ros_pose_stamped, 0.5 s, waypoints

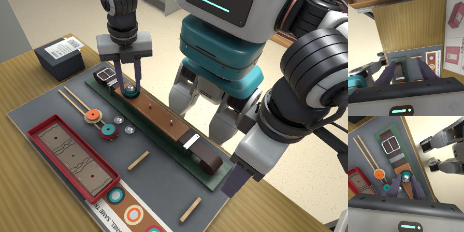R 399 -83 105, 0 0 -100, -81 58 1, 35. L 469 309 202, 0 0 -100, 100 -3 0, 74. Base. Camera 703 304 602, -50 -35 -79, -65 76 7
right_pose: {position: {x: 0.3986, y: -0.0827, z: 0.1053}, orientation: {x: 0.458, y: -0.889, z: -0.003, w: 0.001}}
right_gripper: {position: 0.0353}
left_pose: {position: {x: 0.4694, y: 0.3088, z: 0.2019}, orientation: {x: 0.719, y: 0.695, z: -0.001, w: 0.002}}
left_gripper: {position: 0.0742}
base: {forward: 0.0000, left: 0.0000, turn_left: 0.000}

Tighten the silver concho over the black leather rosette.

right_pose: {position: {x: 0.3984, y: -0.0823, z: 0.1053}, orientation: {x: 0.434, y: -0.901, z: -0.001, w: 0.002}}
right_gripper: {position: 0.0193}
base: {forward: -0.0001, left: 0.0000, turn_left: 0.000}
